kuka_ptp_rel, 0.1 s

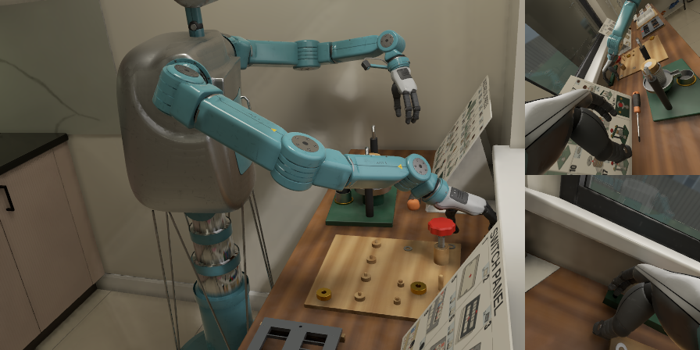R joints 66 26 -81 58 27 -38 87, 683 -205 39, 23 27 -94, 92 -39 11, 62, tips 15 8 124, 24 85 126, 6 85 126. L joints 78 36 -65 67 97 -71 -46, 587 190 203, 0 0 -100, -33 94 0, 58, tips 15 -10 125, 24 -83 125, 7 -83 126. Torso joints 339. Base. Camera 380 -1303 680, -14 91 -39, 99 10 -12

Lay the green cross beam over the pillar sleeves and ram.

R: PTP_REL {A1 -0.23, A2 -0.46, A3 0.03, A4 -1.07, A5 -0.05, A6 0.68, A7 -0.17}
L: GRIP(58.1)
